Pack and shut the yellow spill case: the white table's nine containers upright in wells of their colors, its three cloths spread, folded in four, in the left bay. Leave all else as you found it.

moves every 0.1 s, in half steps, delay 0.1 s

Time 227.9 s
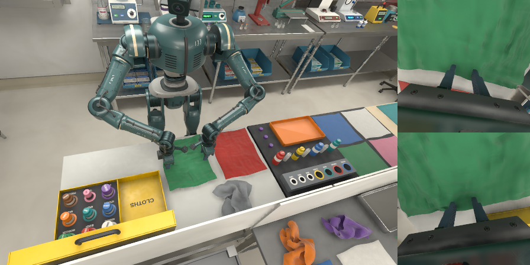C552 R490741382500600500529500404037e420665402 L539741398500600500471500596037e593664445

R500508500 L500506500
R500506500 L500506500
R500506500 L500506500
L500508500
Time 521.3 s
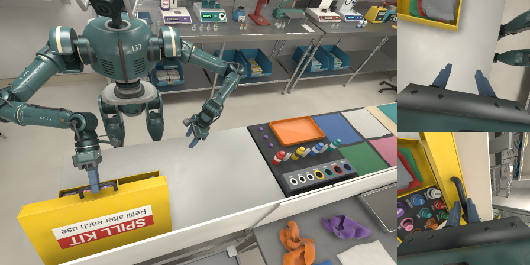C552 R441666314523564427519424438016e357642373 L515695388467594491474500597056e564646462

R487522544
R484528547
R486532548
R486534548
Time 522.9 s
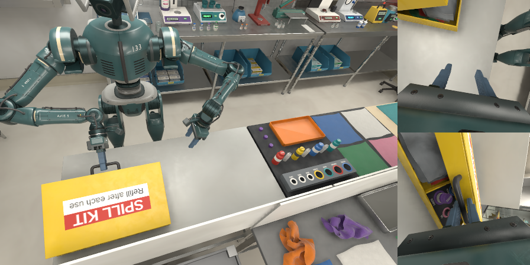C552 R430699349524557421516418446016e343661384 L515695388467594491474500597056e564647462

R494540516493500499500
R497534513494500498500
R498528509496500499500
R499520507
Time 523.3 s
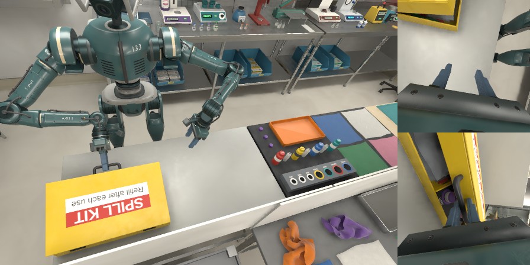C552 R429708353525553419515415450016e342667387 L515695388467594491474500597056e564647462

R499512504498500499500
hold
hold
hold
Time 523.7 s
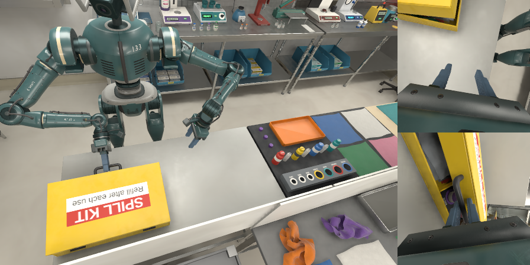C552 R429711354525551418514414451016e342668388 L515695388467594491474500597056e564647462

hold
hold
R500498497
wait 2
R498500499
R498504499497500500500
R499508502
R499512504497500500500
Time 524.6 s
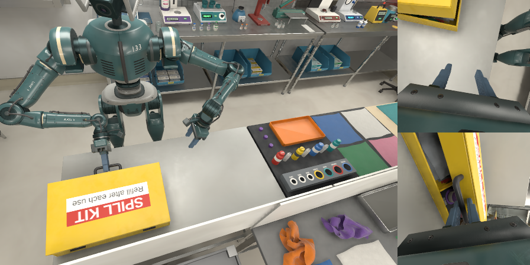C552 R429711353525551417515414452016e342669388 L515695388467594491474500597056e564647462

R499512504e503500500
R499512502498500499500
R499508502
R497512503497500500500
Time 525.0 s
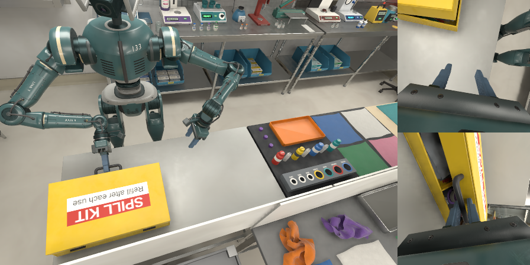C552 R428714354525549417514413453016e343669389 L515695388467594491474500597056e564646462

R499510502
R500510503
R500510503498500499500
R500512503
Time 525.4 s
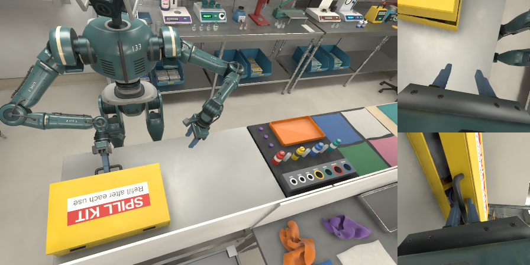C552 R428716355525548416514412454016e343670389 L515695388467594491474500597056e564647462

R500512503498500499500
R500510503
R499510502497500500500
R499510502
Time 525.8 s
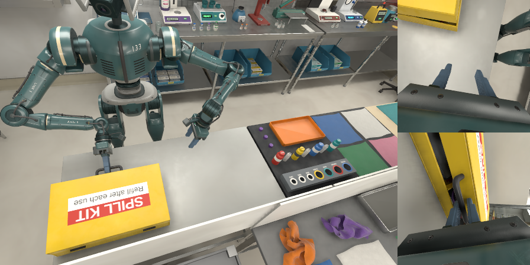C552 R428718355526547415514412455016e343672390 L515695388467594491474500597056e564647462

R499510502498500499500
R499510502
R499512502498500499500
R500510503497500500500
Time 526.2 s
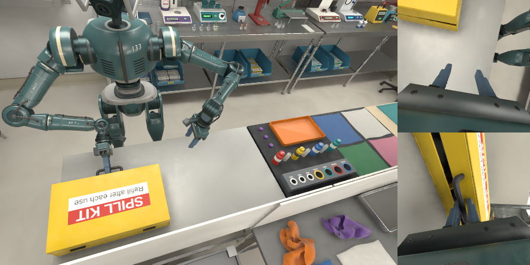C552 R428721356526546415513411456016e343673391 L515695388467594491474500597056e564647462

R500510503
R499512502
R500512500498500499500
R502510501
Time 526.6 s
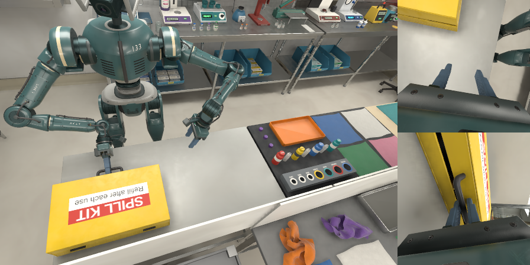C552 R428723356526545414513411457016e344674392 L515695388467594491474500597056e564647462

R500510503
R500510503
R499512502500500500500
R499512502
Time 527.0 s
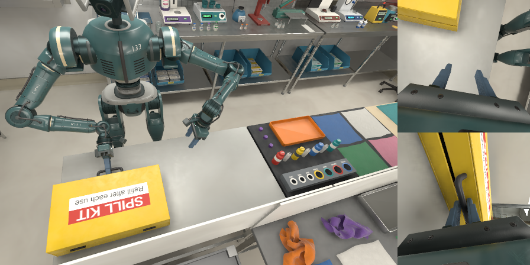C552 R428725356526543414513410459017e344675392 L515695388467594491474500597056e564647462

R499514502500500500500
R499514502
R499512502
R499510502
